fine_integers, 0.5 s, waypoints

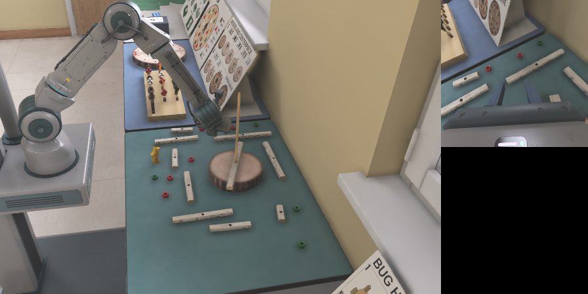R 612 103 77, 29 62 -73, 91 -42 0, 42. Camera 384 -1112 910, 15 79 -59, 98 -18 2
61187,10312,7718,-22011,-13992,-8609,4169

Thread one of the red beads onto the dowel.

68494,19901,4903,-22150,-13404,-9119,4169
